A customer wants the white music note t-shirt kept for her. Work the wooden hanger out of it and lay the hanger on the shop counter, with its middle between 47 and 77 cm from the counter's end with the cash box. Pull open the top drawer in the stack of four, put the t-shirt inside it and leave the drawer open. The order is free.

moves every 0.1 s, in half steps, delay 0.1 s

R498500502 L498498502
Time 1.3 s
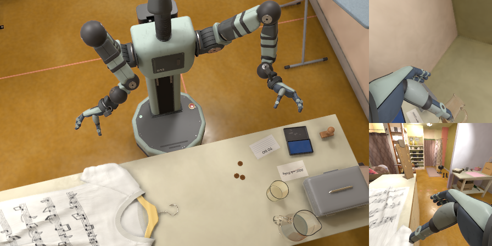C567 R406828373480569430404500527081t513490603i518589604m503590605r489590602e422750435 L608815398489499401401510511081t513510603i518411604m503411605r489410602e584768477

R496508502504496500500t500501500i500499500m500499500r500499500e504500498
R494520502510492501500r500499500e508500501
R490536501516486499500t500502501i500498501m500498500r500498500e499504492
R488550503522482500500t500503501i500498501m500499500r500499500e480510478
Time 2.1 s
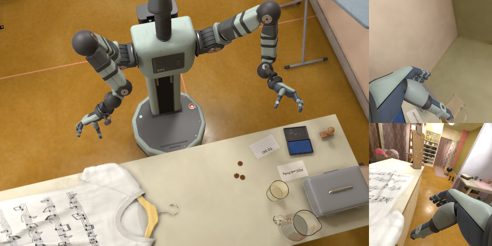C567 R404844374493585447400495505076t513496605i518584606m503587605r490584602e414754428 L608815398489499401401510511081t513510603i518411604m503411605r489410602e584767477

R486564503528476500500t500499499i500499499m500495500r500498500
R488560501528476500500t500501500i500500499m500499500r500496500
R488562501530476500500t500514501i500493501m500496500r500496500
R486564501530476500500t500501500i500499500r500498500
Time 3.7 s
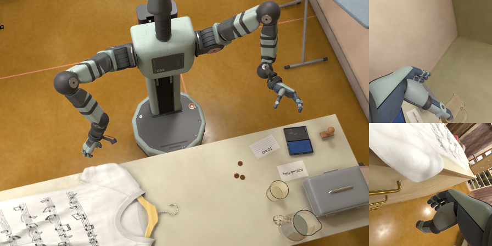C567 R399897375505599512431512428046t513511604i518569606m504570605r490571602e392784404 L608815398488499401401510511081t513510603i518411604m503411605r489410602e584767477

R512516501483466493500r500499500
R512510501481468490500
R510508501479470490500t500501500i500499500m500499500r500499500
R510510501479470490500
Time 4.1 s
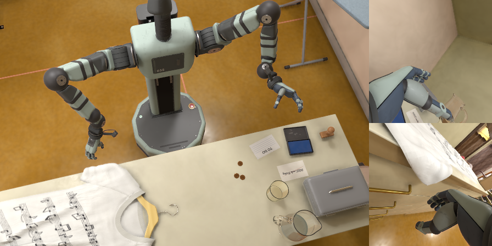C567 R402901374509600500452504412047t513509604i518569606m504569605r490570602e380790411 L608815398488499401401510511081t513510603i518411604m503411605r489410602e584767477

R512512501479468490500t500503500i500499500r500499500e446540552
R514510499479468492500t500501500e472530526
R514508499479468492500t500502500i500498500m500499500r500499500e479532516
R514508499479468490500t499500500i500499500
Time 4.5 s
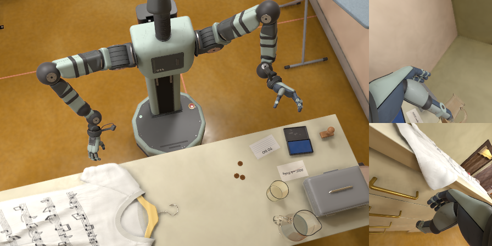C567 R405903374517598488473493404044t513511604i518568606m504568605r490569602e368798422 L608815398489499401401510511081t513510603i518411604m503411605r489410602e584767477

R512506497479468490500t500502500r500499500
R512508499477468490500t500499500i500499500
R512508499477470490500t500502500i500498500m500499500r500499500
R512510499479470490500t501500500i500499500
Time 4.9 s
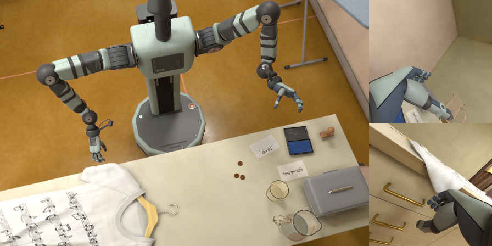C567 R408905373528593478495478403043t512512604i518567606m504567605r490568602e363807426 L608815398488499401401510511081t513510603i518411604m503411605r489410602e584767477

R512510499479468492500t500503500i500499500r500498500
R514510499479468490500t500499500r499500500
R514508497479470490500t500501500m500499500r500499500
R512510497479470490500i500499500
